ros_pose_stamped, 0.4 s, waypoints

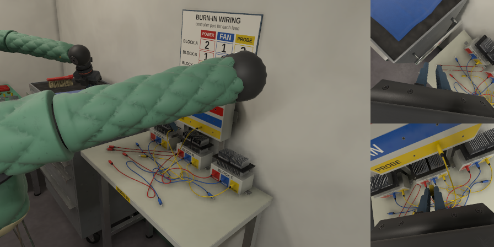R 771 18 1005, 57 -9 -81, -14 -99 1, 11. L 588 406 1089, 34 24 -91, 57 -82 0, 20. Base. Camera 69 -782 1476, 64 66 -39, 74 -67 6
right_pose: {position: {x: 0.7712, y: 0.0180, z: 1.0051}, orientation: {x: 0.950, y: -0.065, z: 0.304, w: 0.026}}
right_gripper: {position: 0.0106}
left_pose: {position: {x: 0.5884, y: 0.4063, z: 1.0890}, orientation: {x: -0.932, y: -0.293, z: -0.205, w: 0.065}}
left_gripper: {position: 0.0198}
base: {forward: 0.0000, left: 0.0000, turn_left: 0.000}

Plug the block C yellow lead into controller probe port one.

right_pose: {position: {x: 0.8269, y: 0.0396, z: 1.0081}, orientation: {x: 0.952, y: 0.005, z: 0.306, w: -0.001}}
right_gripper: {position: 0.0000}
left_pose: {position: {x: 0.5889, y: 0.4059, z: 1.0890}, orientation: {x: -0.932, y: -0.293, z: -0.205, w: 0.065}}
base: {forward: -0.0001, left: 0.0000, turn_left: 0.000}
